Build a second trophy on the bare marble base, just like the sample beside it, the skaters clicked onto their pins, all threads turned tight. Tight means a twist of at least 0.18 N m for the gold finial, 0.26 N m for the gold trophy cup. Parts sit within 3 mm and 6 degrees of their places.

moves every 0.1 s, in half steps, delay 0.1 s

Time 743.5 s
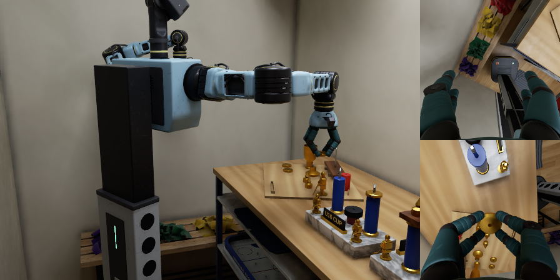C514 R589586550501600501400501502017t519483630i519517630m481517630r481483630e534528495 L465552692500600500573500432112t519566631i519434631m481434631r481566631e392518699

R531480369498532500500e450492477
R524496395498526500500i501491497m501490497e469500486
R515512425498518500500
R509516453498512498500t499505499i501491497m501491497r501508498
Ri501492497m501491497r501508498
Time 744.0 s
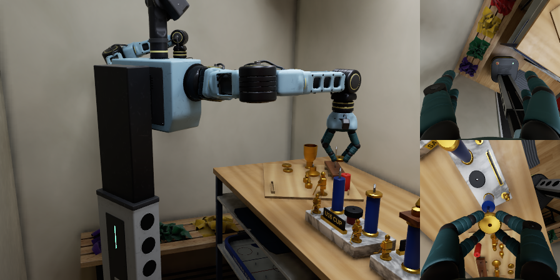C514 R594585530500600501402500519017t519483630i519517630m481517630r481483630e527528492 L465552692500600500573500432112t519566631i519434631m481434631r481566631e392518699

R500504490i501492498m501491497r501507498
Rt499505499i501493498m501493498r501507498
Rt499503499i501495498m501494498r501505498
Rt499502499i501497499m501496499r501503499
Rt499501499i501499499m501498499r501501499
Rt500501500i501500500m501499500r501501500
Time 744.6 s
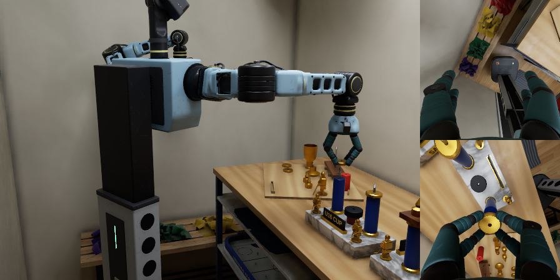C514 R594587528501600500402501520019t519482630i519517630m481517630r481482630e526527492 L465552692500600500573500432112t519566631i519434631m481434631r481566631e392518699

R496498501t500503499i501497499m501496498r501503499
Rt500506499i501492498m501491497r501508498
R496498501t500507498i501490497m501490496r501510497
Ri501491497m501491497r501509497
Rt499504499i501494498m501493498r501506498
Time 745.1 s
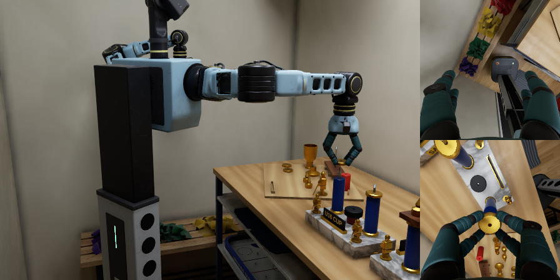C514 R594587528501600500402501520018t519483630i519517630m481517630r481483630e526527492 L465552692500600500573500432112t519566631i519434631m481434631r481566631e392518699

Rt499502499i501496499m501496499r501503499
Rt499501499i501498499m501498499r501501499
Rt499500500i501500500m501499500r501499500
R496504501t500501500i501499500m501498500r501501500
R496510501t500505499i501494498m501494498r501506498
R496516499t500508497i501489496m501489496r501511496
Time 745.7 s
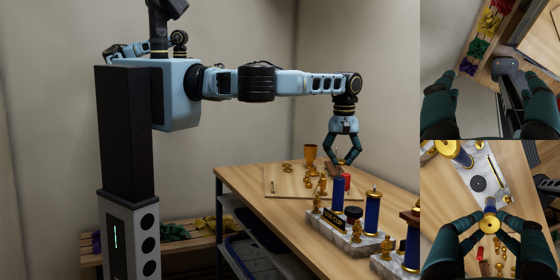C514 R594587528501600500402501520020t519482631i519518630m481518630r481481630e526527492 L465552692500600500573500432112t519566631i519434631m481434631r481566631e392518699

R498518498502498500500i501490497m501490497r501510497
R498518498t500505498i501493498m501492497r501506498
R498514498t499503499i501494498m501494498r501505499
R496508501500500500500i501494498m501494498r501504499
Ri501494498m501494498r501504499
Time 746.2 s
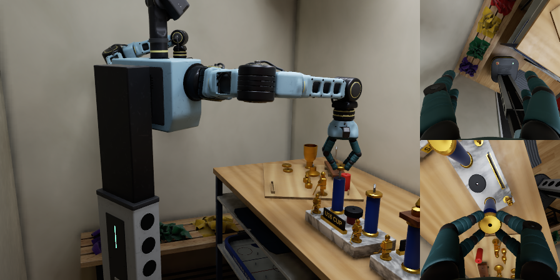C514 R594591528501600501402501520018t519483630i519517630m481517630r481483630e526527492 L465552692500600500573500432112t519566631i519434631m481434631r481566631e392518699

R496500501i501494498m501493498r501506498
Rt500505499i501493498m501493498r501506498
Ri501493498m501492497r501507498
R498498498
R498500498t500504499i501494498m501493498r501506498
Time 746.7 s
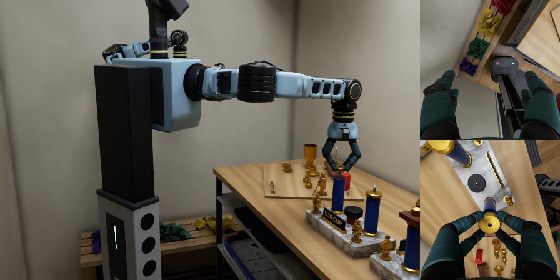C514 R594591528501600500402501520018t519483630i519517630m481517630r481483630e526527492 L465552692500600500573500432112t519566631i519434631m481434631r481566631e392518699

R500504498t500503499i501496499m501495499r501504499
R500508500t499502499i501497499m501497499r501503499
R498506500i501498499m501497499r501502499
Rt499501500i501499500m501498499r501501500
R494500499t500502499i501497499m501496498r501503499
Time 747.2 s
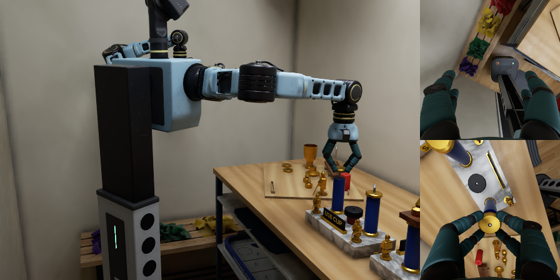C514 R594592528501600500402501520019t518482630i519518630m481518630r481482630e527527492 L465552692500600500573500432112t519566631i519434631m481434631r481566631e392518699

R495500497t500505499i501493498m501493498r501506498
R497500496i501493498m501492498r501507498
R500500498t500506498i501492497m501492497r501508497
R500500500t500505499i501493498m501493498r501507498
R500502500t500503499i501496499m501495498r501504499
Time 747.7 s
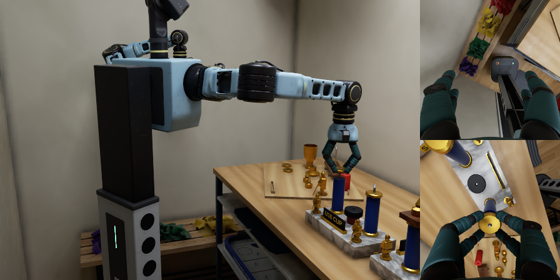C514 R594592528501600500402501520018t519483630i519517630m481517630r481483630e526527492 L465552692500600500573500432112t519566631i519434631m481434631r481566631e392518699

R498504500t499502499i501497499m501496499r501503499
R496510501t499501499i501498499m501498499r501502499
R496518499t499501500i501499500m501498500r501501500
R496524499t500503499i501497499m501496499r501503499
R498522498t500506498i501492497m501491497r501508497
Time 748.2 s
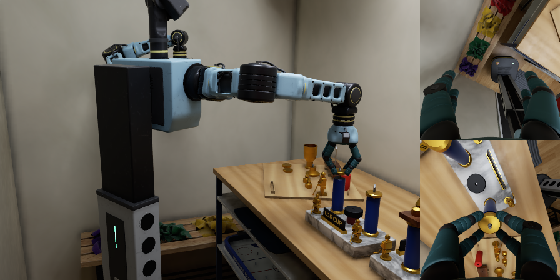C514 R594594528501600500402501520020t518482630i519518630m481518630r481482630e527527492 L465552692500600500573500432112t519566631i519434631m481434631r481566631e392518699

R498516500t500507498i501490497m501490496r501510497
R498508500t500506498i501492497m501491496r501508497
Ri501492498m501491497r501507498
Rt499505499i501493498m501492498r501507498
Ri501493498m501493498r501506498
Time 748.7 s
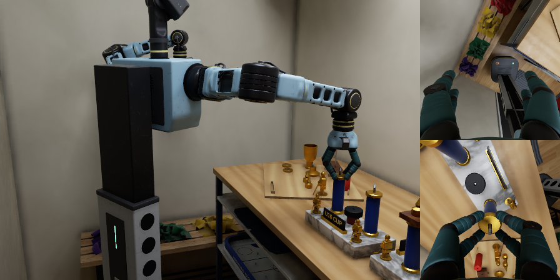C514 R594598528501600500402501520018t519483630i519517630m481517630r481483630e527527492 L465552692500600500573500432112t519566631i519434631m481434631r481566631e392518699

Rt499504499i501494498m501493498r501506498
R498500498t500503499i501496499m501495498r501504499
Rt500501500i500498500m500498500r500502500
Rt500499500i500501500m500501500r500499500
Rt500497500i500503500m500503500r500497500
Rt500495500i500505500m500505500r500495500
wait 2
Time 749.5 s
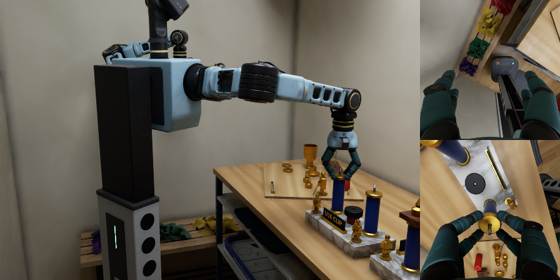C514 R594598528501600500402501520026t519479631i519521630m481521630r481479630e527527492 L465552692500600500573500432112t519566631i519434631m481434631r481566631e392518699

Rt500498500i500502500m500502500r500498500
R496496501t500498500i500502500m500502500
R498486500r500498501
R499474504t500493501i500507501m500507501r500493501
R508472517t500482501i500518501m500518501r500482501e513508505
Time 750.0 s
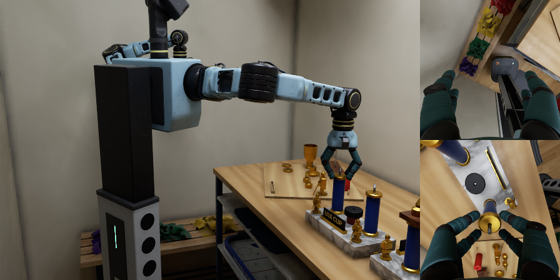C514 R594596528501600500402501520033t519475631i519524631m481524631r481475631e527527492 L465552692500600500573500432112t519566631i519434631m481434631r481566631e392518699

R515476536500502500500t500483500r500483500
R529486563
R541492590500504500500
R554498614500504500500
R561498628500506500500
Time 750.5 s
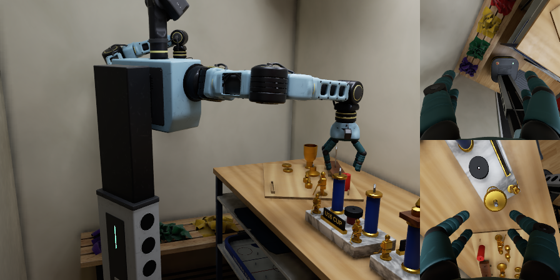C514 R601593542500600500402500522067t519458631i519541632m481541631r481459631e538529498 L465552692500600500573500432112t519566631i519434631m481434631r481566631e392518699

R565500638500506500500
R565498640500506500500
R566498642
R566502642502506498500
R566516642502506498500e573524628
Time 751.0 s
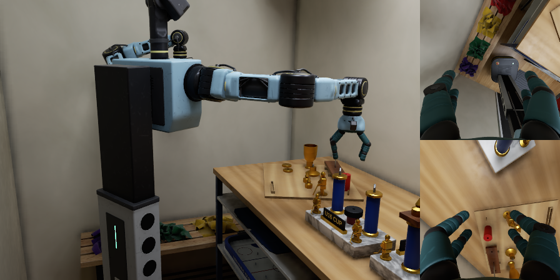C514 R614593567499600500403499525067t519458631i519541631m481541631r481459631e556534513 L465552692500600500573500432112t519566631i519434631m481434631r481566631e392518699

R562532636502506498500
R557556621500504498500
R547572603500504498500
R534570575
R522554549501502496500
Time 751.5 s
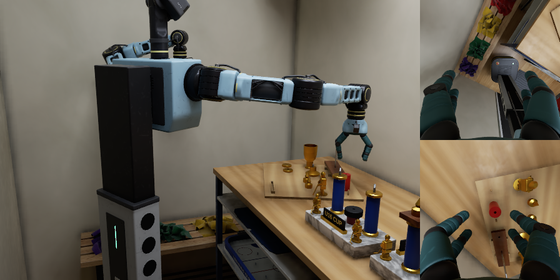C514 R627605595498600500404498529067t519458631i519541631m481541631r481459631e569541546 L465552692500600500573500432112t519566631i519434631m481434631r481566631e392518699

R511530524
hold
R500502500
hold
hold
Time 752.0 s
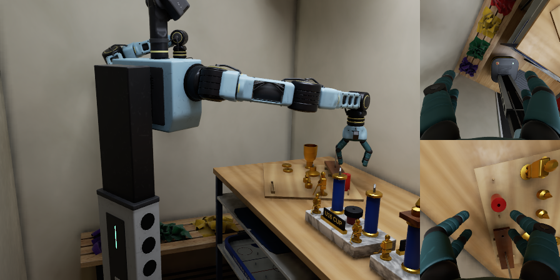C514 R628609598500600500404500529067t519458631i519541631m481541631r481459631e569543550 L465552692500600500573500432112t519566631i519434631m481434631r481566631e392518699

hold
B500500501
B501499511
B503498529
B505497547
B506496555
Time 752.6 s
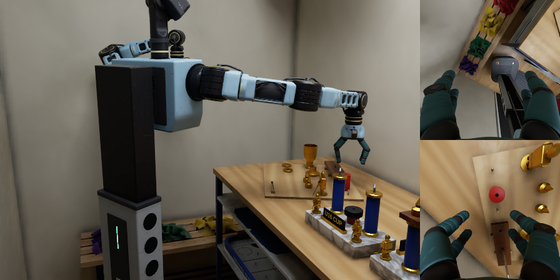C514 R628609611500600501402500522067t519458631i519541631m481541631r481459631e573543559 L459552693500600500578500437112t519566631i519434631m481434631r481566631e385518695

B506496553
B505497541
B502499521
hold
hold
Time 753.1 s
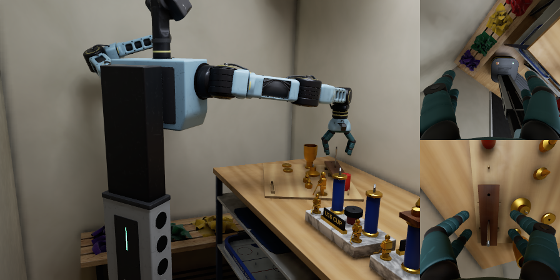C514 R626609633500600500401500510067t519458631i519541631m481541631r481459631e577543574 L448552695500600500585500447112t519566631i519434631m481434631r481566631e374518688

hold
hold
hold
hold
hold
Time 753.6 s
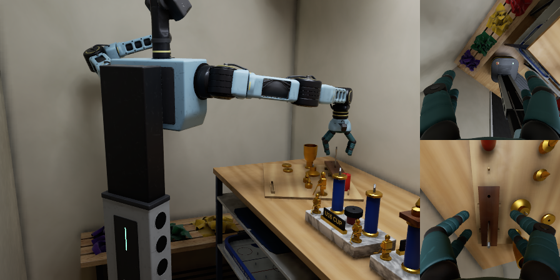C514 R626609633500600500401500511067t519458631i519541631m481541631r481459631e577543574 L448552695500600500585500447112t519566631i519434631m481434631r481566631e375518688

hold
R499510494
R502526491
R502548491
R501564494500502500500
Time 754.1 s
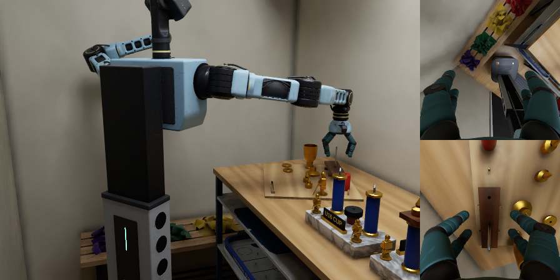C514 R626612632500600500401500510067t519458631i519541631m481541631r481459631e576544575 L448552694500600500585500447112t519566631i519434631m481434631r481566631e375518688

R499574496
R497574496
R498564498
R496550499
R498530498
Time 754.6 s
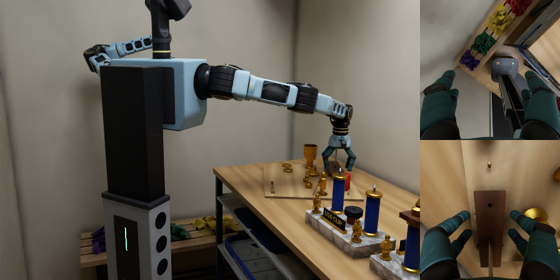C514 R626627632500600500401500511067t519458631i519541631m481541631r481459631e575550579 L448552694500600500585500447112t519566631i519434631m481434631r481566631e375518688

hold
hold
Rt500506500i500495499m500495499r500506500
Rt500503500i500496499m500496499r500505500
Rt500512499i500482498m500482498r500519498
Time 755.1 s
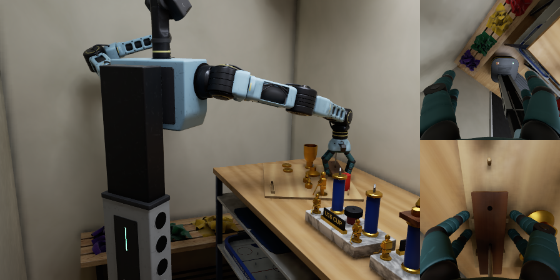C514 R626628632500600500401500511061t519461631i519539631m481539631r481462631e574551580 L448552694500600500585500447112t519566631i519434631m481434631r481566631e375518688

Rt500505500i500495500m500495500r500505500
Rt500505500i500495500m500495500r500504500
Rt500505500i500491499m500491499r500510499
Rt500516497i500474494m500474494r500527494
Rt500526493i500461485m500460485r500540485
Rt500526492i500460484m500460484r500541483
Rt500523494i500465487m500464487r500536487
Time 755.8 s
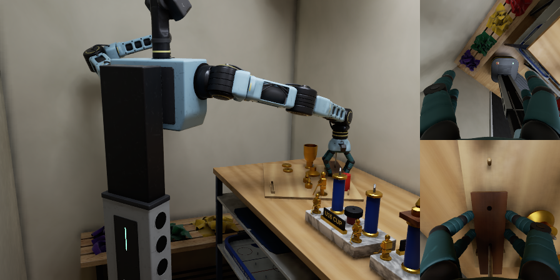C514 R626628632500600500401500511047t519468630i519531631m481532631r481468631e574551580 L448552694500600500585500447112t519566631i519434631m481434631r481566631e375518688

Rt500519495i500469489m500469489r500532489
Rt500517496i500472491m500472491r500528491
Rt500515497i500475493m500474493r500526493
Rt500514497i500476493m500476493r500525493
Ri500477494m500477494r500524494
R498490498t500513498r500523494
R498476498r500524494
R496448493
R493418485500498500500t500514497i500476493m500476493r500525493
R491402465500496500500
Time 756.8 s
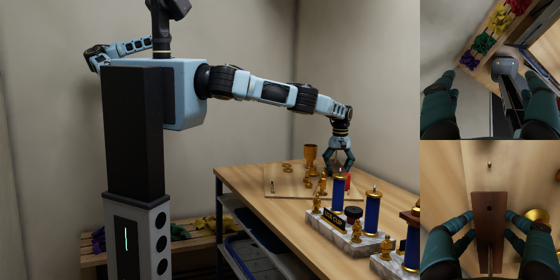C514 R626622631500600500401500511048t519467631i519532631m481532631r481468631e576548576 L448552694500600500585500447112t519566631i519434631m481434631r481566631e375518688

R485406438500494500500
R482422404500492500500
R476440372500490502500
R472452351500488502500
R469458337500486502500
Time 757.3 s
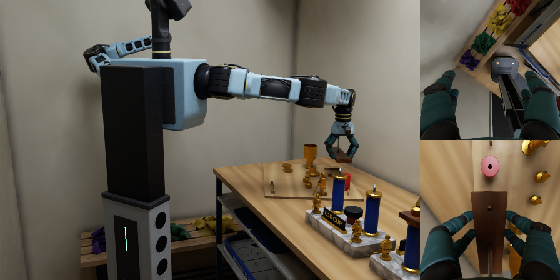C514 R623607612501600500400500505048t519467630i519532631m481532631r481468631e576539552 L448552694500600500585500447112t519566631i519434631m481434631r481566631e375518688

R468458333500484502500
R468458331498484502500
R466458333498486502500
R468458333498486502500e421464392
R468460333500486502500
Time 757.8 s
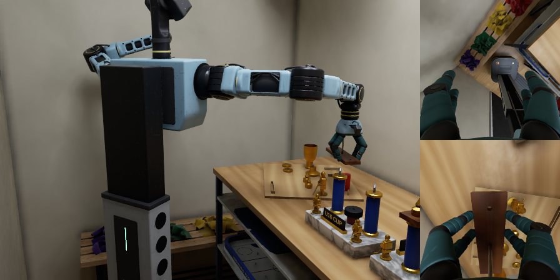C514 R617599578500600500400500495048t519467630i519532631m481532631r481468631e563530525 L448552694500600500585500447112t519566631i519434631m481434631r481566631e375518688

R468460331500486502500
R466460331500486502500
R468460331500486502500e407474435
R468458333498484500500e409482445
R468460333498484500500e417488456
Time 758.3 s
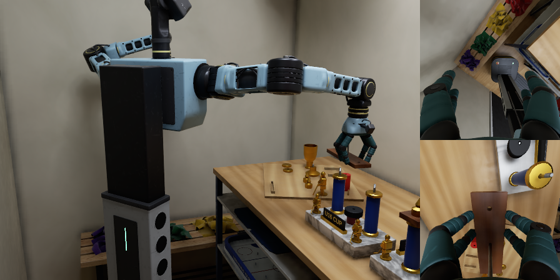C514 R611591547500600501401500486048t519467630i519532631m481532631r481468631e547525511 L448552694500600500585500447112t519566631i519434631m481434631r481566631e375518688

R468460333498484500500e421490463
R468462333500486500500e431492471
R468468341500488500500e443492479
R471480359500488500500e458496486
R477494388498490500500e474502491
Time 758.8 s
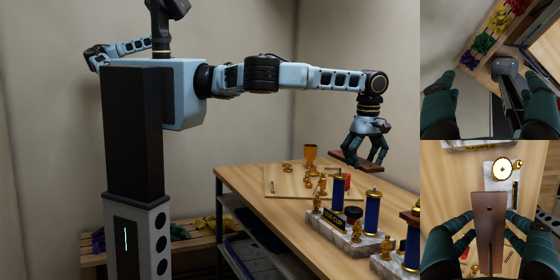C514 R604584510499600501403500475048t519467630i519532631m481532631r481468631e529523503 L448552694500600500585500447112t519566631i519434631m481434631r481566631e375518688

R484510422e487506495
R490516453498496500500e495508497
R493512477
hold
hold
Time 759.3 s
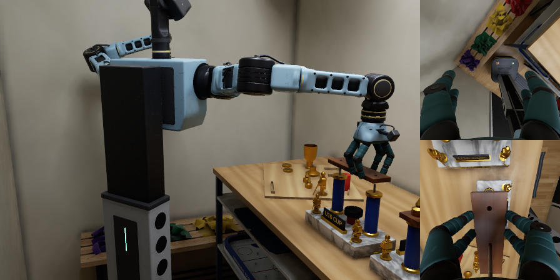C514 R603586500499600500404499471048t519467630i519532631m481532631r481468631e527524502 L448552694500600500585500447112t519566631i519434631m481434631r481566631e375518688

R498498500
R498498500
hold
R498504500
R498508502502500500500
R498514502502502502500
R498518502
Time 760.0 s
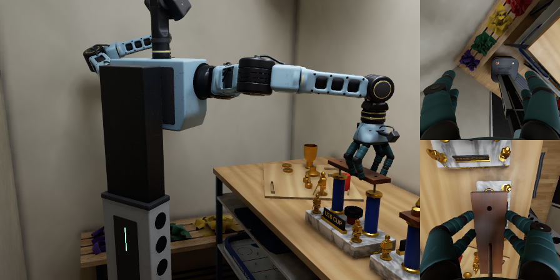C514 R603587500499600500404499471048t519467630i519532631m481532631r481468631e527524502 L448552694500600500585500447112t519566631i519434631m481434631r481566631e375518688

R498518502
R498516502502500500500
R498508500
hold
hold
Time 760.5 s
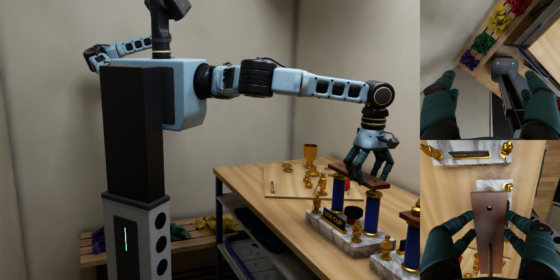C514 R603591500499600501404499472048t519467630i519532631m481532631r481468631e528525502 L448552694500600500585500447112t519566631i519434631m481434631r481566631e375518688

hold
R500502500
R500506500
R498506502
R496504503
hold
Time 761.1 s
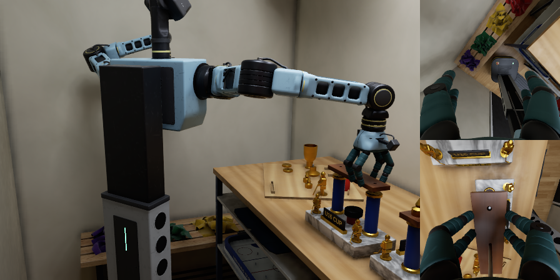C514 R603592500498600501404499472048t519467630i519532631m481532631r481468631e528526502 L448552694500600500585500447112t519566631i519434631m481434631r481566631e375518688

R494500501
R494500499
hold
R497500496
Rt500515497i500476493m500475493r500526492
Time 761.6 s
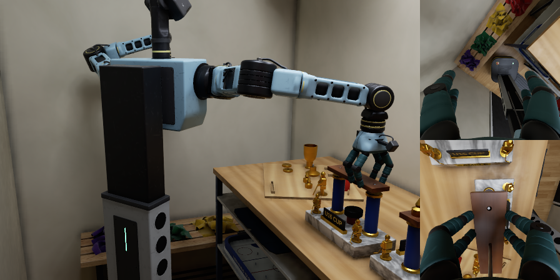C514 R603592500499600501404499472048t519467630i519531631m481532631r481468631e527526502 L448552694500600500585500447112t519566631i519434631m481434631r481566631e375518688

R500498498
R502498500
hold
R500500502
R496504503
